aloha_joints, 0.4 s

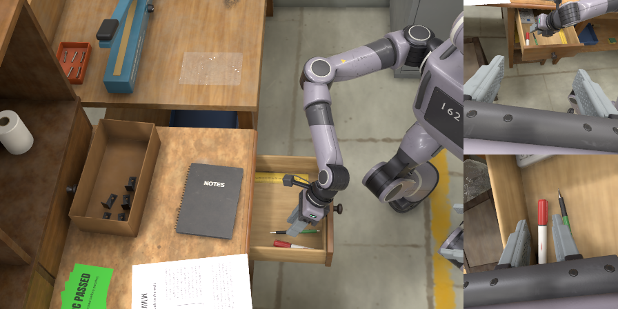R joints 96 22 -102 81 -115 74 114, 609 -141 88, 52 -13 -84, -67 -67 -31, 32. L joints 82 46 -31 98 -74 90 -5, 457 184 382, 32 -76 -57, -89 -44 8, 94. Torso joints 128. Camera 1052 310 1534, -28 -44 -86, -76 64 -8
[1.437, 0.799, -0.538, 1.702, -1.296, 1.566, -0.080, 1.00, 1.671, 0.385, -1.772, 1.413, -2.014, 1.283, 1.995, 0.34, 0.128]

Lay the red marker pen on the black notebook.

[1.435, 0.799, -0.537, 1.703, -1.295, 1.565, -0.081, 1.00, 1.639, 0.358, -1.798, 1.347, -2.024, 1.229, 2.003, 0.34, 0.128]
